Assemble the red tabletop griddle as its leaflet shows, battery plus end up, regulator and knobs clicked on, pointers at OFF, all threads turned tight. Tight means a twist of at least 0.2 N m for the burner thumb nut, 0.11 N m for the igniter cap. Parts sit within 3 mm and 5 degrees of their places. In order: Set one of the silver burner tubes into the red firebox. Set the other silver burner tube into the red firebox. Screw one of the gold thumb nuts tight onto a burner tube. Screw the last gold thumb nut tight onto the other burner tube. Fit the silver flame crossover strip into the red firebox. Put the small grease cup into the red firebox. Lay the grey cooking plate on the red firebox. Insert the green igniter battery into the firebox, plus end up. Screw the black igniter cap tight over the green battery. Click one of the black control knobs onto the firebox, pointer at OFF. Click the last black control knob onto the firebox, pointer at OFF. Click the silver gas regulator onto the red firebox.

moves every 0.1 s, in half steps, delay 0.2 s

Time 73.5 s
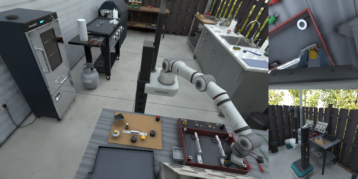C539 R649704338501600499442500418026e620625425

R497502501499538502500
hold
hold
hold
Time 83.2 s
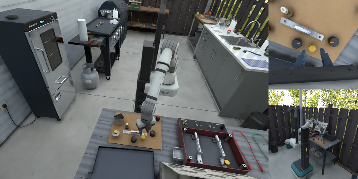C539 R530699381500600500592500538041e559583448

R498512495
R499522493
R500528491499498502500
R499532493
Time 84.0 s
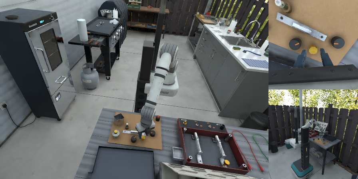C539 R530707379500600500592500539041e558588444

R499512502
R499506502
hold
hold
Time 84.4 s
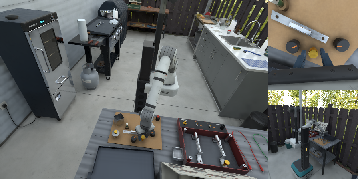C539 R530713379500600499592501539041e557591442

hold
R501498498500500500460
hold
R502500501
hold
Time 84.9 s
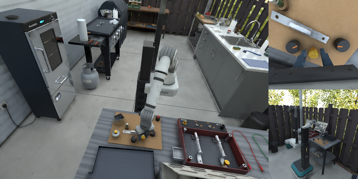C539 R530713379500600499592501539041e557591442

R500500500
hold
R500496500
R500488500
R503476499500498500500
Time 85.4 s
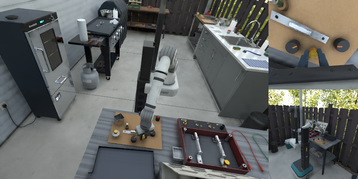C539 R530713379500600499592500539026e557591442

R509462496500494500500
R520448488500488500500
R535436483500478500500
R549432477500468500500
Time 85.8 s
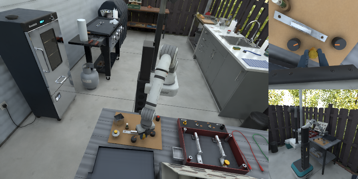C539 R532706378500600499591501542026e560586444

R564434472500462500500
R573444468500456500500
R579458466501450498500
R582474464501448498500
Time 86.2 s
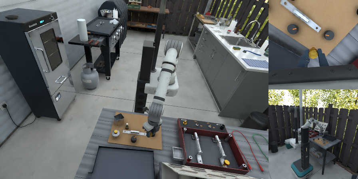C539 R543692373499600499577501563026e568580446

R588488462500446500500
R590496461500446500500
R590500461498444499500
R589500460499444497500
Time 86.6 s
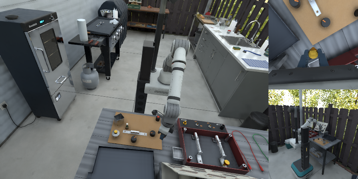C539 R559687366500600499551501586026e575581444

R589500460499444497500
R590502461498444499500
R590502461500444500500
R590506461500446500500
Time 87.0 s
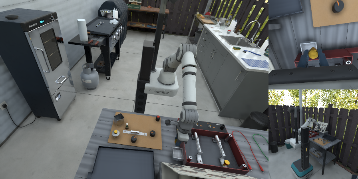C539 R579687357501600499511501599026e584585440

R589514460498446499500
R585522463498446499500
R579530466498450499500
R564536472498460499500
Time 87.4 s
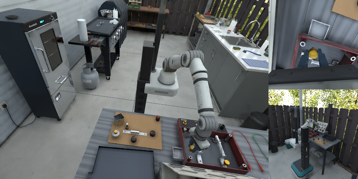C539 R599689349501600499469501595026e594592434

R545536481501474498500
R526528490501484498500
R511520497
R502512501
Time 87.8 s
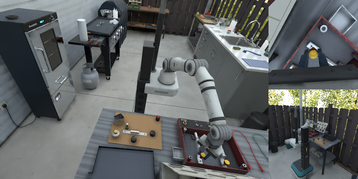C539 R614697343501600500441501580026e602604428

hold
hold
hold
R500500500499500502500
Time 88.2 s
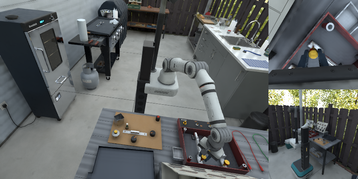C539 R615699343502600499439501579026e602605428

R498504499
R498506499497500501500
R498506499497500501500
R500504500
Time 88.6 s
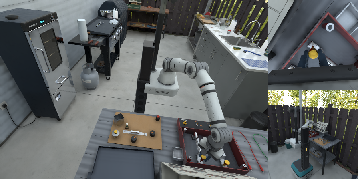C539 R614700342501600499439502579026e602604428

R502506501
R500508500
R500508500
R500508500
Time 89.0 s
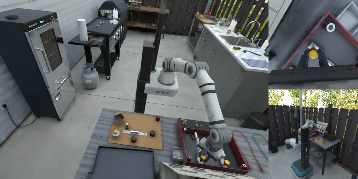C539 R614702342500600498439502579026e602605428

R500508500
R500510500
R500508500
R500506500
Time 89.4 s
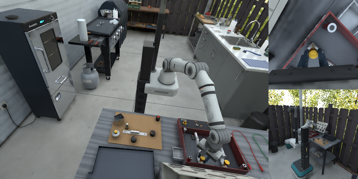C539 R614703342500600498439502579026e602606427

hold
R500500500
hold
hold
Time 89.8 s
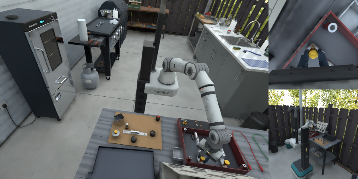C539 R614704342500600498439502579026e602606427

hold
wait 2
R500500500500532500500
R500500500500568500500
R500500500500592500500
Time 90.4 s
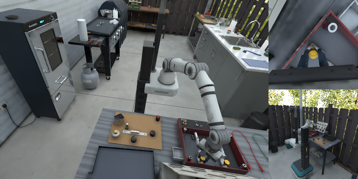C539 R614704342500600498447502585026e603606427

R500500500500608500500
R500500500499616497500
R500500500499618497500
R500500500498618499500
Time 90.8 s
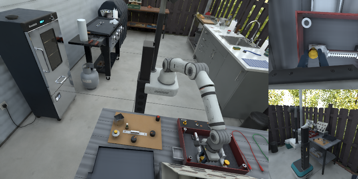C539 R615704342500600498522502598026e603606427

R500500500498618499500
R500500500498616499500
R500500500498616499500
R500500500499618497500
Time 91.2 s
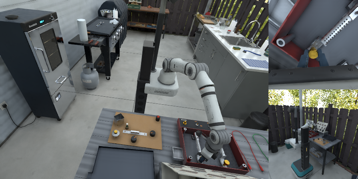C539 R614704342500600498584501555026e603606427

R500500500499618497500
R500500500498618499500
R500500500499618497500
R500500500499618497500
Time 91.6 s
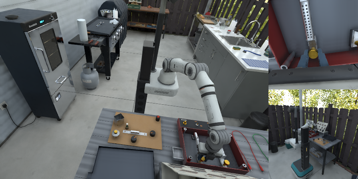C539 R614704342499600498591500459026e603607427

R500500500498618499500
R500500500498618499500
R500500500497618498500
R500500500497618498500
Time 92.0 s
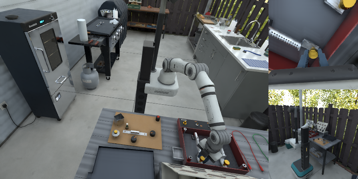C539 R614704342499600499526499403026e603607427

R500500500497618498500
R500500500498616499500
R500500500498614499500
R500500500498602499500
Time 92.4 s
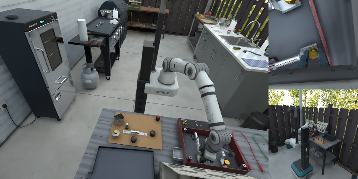C539 R614704342500600499442499419026e603607427

R500500500498580499500
R500500500498546499500
hold
hold
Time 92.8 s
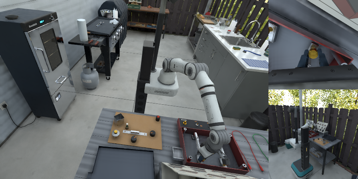C539 R614704342500600498407500464026e602606427

hold
R500500500500500500510
R500500500500494500509
R500500500499466502500
R500500500499432502500
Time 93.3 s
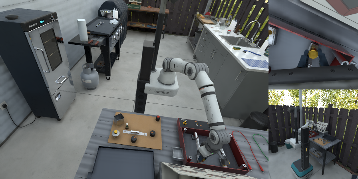C539 R614704342500600498406500465026e602606427

R500500500500406500500
R500500500502390501500
R498500499502384501500
R500500500500382500500
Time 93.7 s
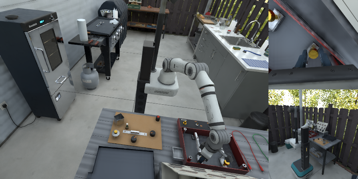C539 R614704342500600498439499421035e603606427

R500500500500382500500
R500498500499384502500
R500500500501384503500
R500500500502382501500
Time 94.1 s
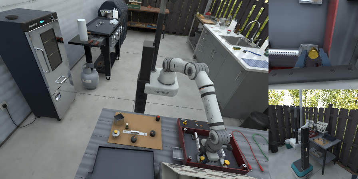C539 R614704342500600498523498403035e602606427

R500500500502382501500
R500500500499382502500
R500500500499382502500
R500500500502382501500
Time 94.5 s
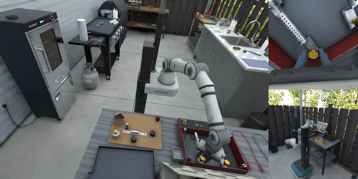C539 R614704342500600498590499456035e603606427

R500500500502382501500
R500500500501386503500
R499498502499398502500
R500498500500416500466
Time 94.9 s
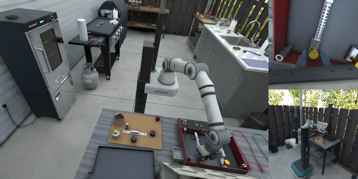C539 R614704342500600498591501542035e603606427

R500500500500452500500
R500500500500490500500
R500500500500534500500
R500500500500570500500
